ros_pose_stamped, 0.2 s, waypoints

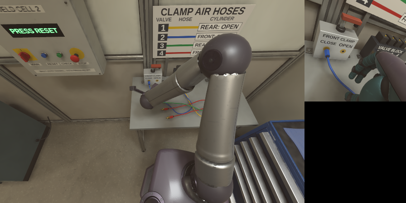R 466 283 111, 25 14 -96, 95 -24 21, 24, tips 15 27 125, 24 66 125, 6 66 125, -10 40 65, -21 40 59. Base. Camera 9 173 762, 52 13 -84, 25 -97 0
pose: {position: {x: 0.4660, y: 0.2830, z: 0.1112}, orientation: {x: 0.775, y: 0.614, z: 0.146, w: 0.022}}
gripper: {position: 0.0236}
thumb: {thumb_x: 0.0150, thumb_y: 0.0275, thumb_z: 0.1245}
index: {index_x: 0.0237, index_y: 0.0660, index_z: 0.1254}
middle: {middle_x: 0.0062, middle_y: 0.0662, middle_z: 0.1254}
ring: {ring_x: -0.0098, ring_y: 0.0400, ring_z: 0.0647}
little: {little_x: -0.0214, little_y: 0.0396, little_z: 0.0591}
base: {forward: 0.0000, left: 0.0000, turn_left: 0.000}

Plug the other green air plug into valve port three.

pose: {position: {x: 0.4566, y: 0.2424, z: 0.0906}, orientation: {x: 0.667, y: 0.719, z: 0.186, w: 0.058}}
gripper: {position: 0.0237}
thumb: {thumb_x: 0.0150, thumb_y: 0.0273, thumb_z: 0.1249}
index: {index_x: 0.0237, index_y: 0.0662, index_z: 0.1253}
middle: {middle_x: 0.0064, middle_y: 0.0661, middle_z: 0.1257}
ring: {ring_x: -0.0099, ring_y: 0.0400, ring_z: 0.0655}
little: {little_x: -0.0211, little_y: 0.0396, little_z: 0.0586}
base: {forward: 0.0002, left: 0.0001, turn_left: 0.000}
